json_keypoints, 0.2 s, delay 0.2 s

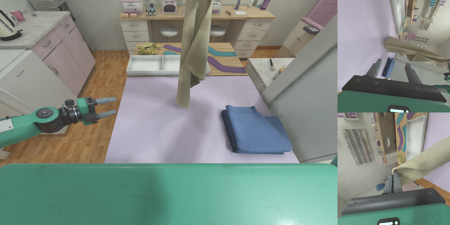R 634 -112 1407, 85 16 -51, -50 -9 -86, 3. L 443 248 1063, 54 -77 -34, 20 -28 94, 68. Base. Head 0 56. Camera 125 1 1489, 55 0 -83, 0 -100 0
{"right": {"points": [532.2, -131.5, 1467.4, 639.6, -111.4, 1416.5, 628.1, -113.5, 1396.5]}, "left": {"points": [377.7, 340.2, 1103.9, 451.4, 235.8, 1104.2, 433.7, 260.2, 1021.4]}, "base": [0.0, 0.0, 0.000], "head": [-0.001, 0.981]}

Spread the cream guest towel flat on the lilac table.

{"right": {"points": [532.1, -131.6, 1467.6, 638.8, -111.7, 1415.4, 628.8, -113.5, 1398.1]}, "left": {"points": [377.7, 340.4, 1103.9, 451.4, 235.9, 1104.2, 433.6, 260.4, 1021.4]}}
